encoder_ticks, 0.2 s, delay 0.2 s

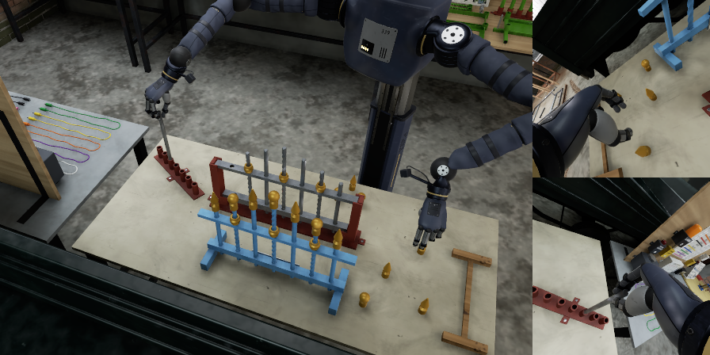R joints 91 60 -114 66 -102 30 -148, 663 -512 269, 8 -2 -100, 97 -21 9, 5, tips 15 36 124, 24 54 125, 6 57 125, -9 41 58, -21 40 52. L joints 58 81 -102 115 16 -49 99, 420 419 143, 0 0 -100, -91 -42 0, 40, tips 15 -19 124, 24 -74 125, 6 -74 125, -10 -40 66, -21 -39 59. Torso joints 850. Base. Camera 1343 652 1252, -51 -48 -71, -68 73 -1
3083,2732,746,2803,890,2386,359,5,15,36,124,24,54,125,6,57,125,-9,41,58,-21,40,52,2713,2966,882,3357,2229,1486,3172,40,15,-19,124,24,-74,125,6,-74,125,-10,-40,66,-21,-39,59,850,0,0,2048

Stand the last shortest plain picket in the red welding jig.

3154,2759,769,2853,887,2473,349,0,16,48,120,23,49,123,5,50,122,-10,41,57,-21,41,51,2712,2967,882,3357,2227,1487,3173,40,15,-19,124,24,-74,125,6,-74,125,-10,-40,66,-21,-39,59,850,0,0,2048
